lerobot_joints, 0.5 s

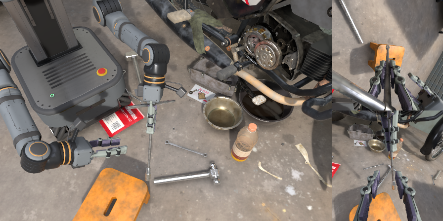R joints 29 -1 54 60 -79 66, 585 -18 387, 12 86 -50, 94 6 32, 36. L joints 13 -4 88 21 -75 -134, 588 103 387, 42 -40 -81, 59 -56 58, 8. Torso joints 298. Camera 980 -93 1109, -48 31 -82, 57 82 -2
{"right_j1.pos": 28.7, "right_j2.pos": -0.5, "right_j3.pos": 54.3, "right_j4.pos": 59.9, "right_j5.pos": -79.1, "right_j6.pos": 65.8, "right_grip.pos": 34, "left_j1.pos": 13.3, "left_j2.pos": -3.6, "left_j3.pos": 88.3, "left_j4.pos": 21.1, "left_j5.pos": -75.2, "left_j6.pos": -134.2, "left_grip.pos": 8, "t1.pos": 297.8}

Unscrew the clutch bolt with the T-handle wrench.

{"right_j1.pos": 27.8, "right_j2.pos": 0.7, "right_j3.pos": 58.0, "right_j4.pos": 60.8, "right_j5.pos": -81.3, "right_j6.pos": 67.9, "right_grip.pos": 34, "left_j1.pos": 12.3, "left_j2.pos": -5.0, "left_j3.pos": 104.8, "left_j4.pos": -6.6, "left_j5.pos": -78.3, "left_j6.pos": -131.7, "left_grip.pos": 0, "t1.pos": 297.9}
